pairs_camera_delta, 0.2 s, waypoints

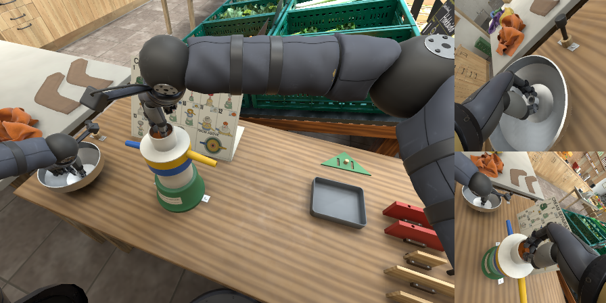R -150 -51 485, -1 64 77, -55 -65 53, 5, tips 16 34 124, 24 56 125, 6 52 124, -10 43 56, -22 42 51. L -499 69 716, 0 64 77, 90 34 -28, 14, tips 14 -28 124, 24 -56 126, 6 -58 125, -10 -41 58, -21 -40 53. Base. Head 9 50. Camera 1406, 0 -64 -77

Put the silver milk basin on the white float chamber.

R: position x=+1 y=-1 z=-2 grip=+1 thumb thumb_x=+0 thumb_y=-1 thumb_z=+0 index index_x=+0 index_y=+1 index_z=+0 middle middle_x=+0 middle_y=+1 middle_z=+0 ring ring_x=+0 ring_y=+0 ring_z=+0 little little_x=+0 little_y=+0 little_z=+0 | L: position x=+0 y=-10 z=-12 rotation rx=+0.0 ry=+0.3 rz=+0.4 grip=-14 thumb thumb_x=+3 thumb_y=-17 thumb_z=-5 index index_x=-2 index_y=+10 index_z=-3 middle middle_x=+0 middle_y=+6 middle_z=-2 ring ring_x=+0 ring_y=-1 ring_z=-2 little little_x=+0 little_y=-1 little_z=-2 | base forward=+0 left=+0 turn_left=+0.0 | head pan=+0.1 tilt=+0.0
